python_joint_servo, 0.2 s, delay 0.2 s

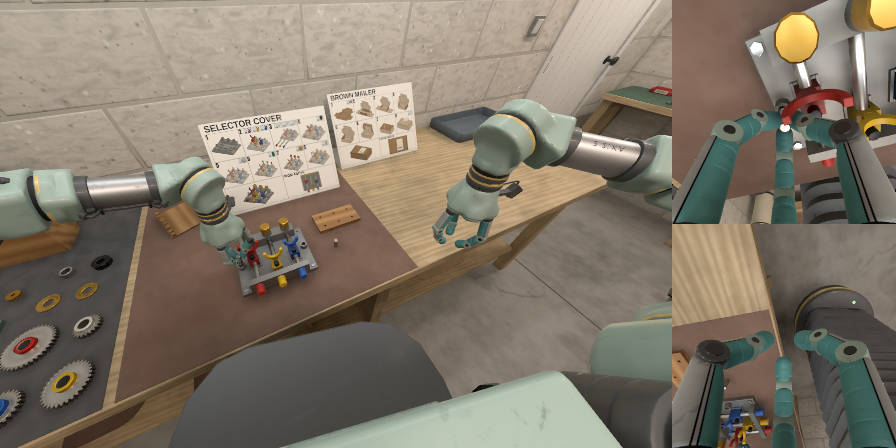R joints 105 71 -96 126 -119 115 45, 370 -344 991, 0 0 -100, -88 47 0, 24, tips 0 -20 147, 17 10 147, -17 10 147. L joints 98 34 -109 101 -112 88 -28, 501 165 889, 0 0 -100, 38 -92 0, 7, tips 0 12 146, 9 -5 146, -10 -5 146. Torso joints 344. Base. Head -12 46. Camera 104 -18 1380, 67 -15 -72, -21 -98 0
right.servo_j([1.838, 1.243, -1.671, 2.199, -2.083, 2.011, 0.778])
right.gripper.move(0.024)
right.move_thumb(0.000, -0.020, 0.147)
right.move_index(0.017, 0.010, 0.147)
right.move_middle(-0.017, 0.010, 0.147)
left.servo_j([1.709, 0.591, -1.911, 1.763, -1.960, 1.534, -0.483])
left.gripper.move(0.007)
left.move_thumb(0.000, 0.012, 0.146)
left.move_index(0.009, -0.005, 0.146)
left.move_middle(-0.010, -0.005, 0.146)
torso.move(0.344)
base.move(0.000, 0.000, 0.000)
head.move(-0.215, 0.806)

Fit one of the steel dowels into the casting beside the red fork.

left.servo_j([1.701, 0.594, -1.913, 1.770, -1.967, 1.527, -0.473])
left.gripper.move(0.000)
left.move_thumb(0.000, 0.001, 0.141)
left.move_index(-0.003, 0.003, 0.138)
left.move_middle(0.002, 0.003, 0.139)
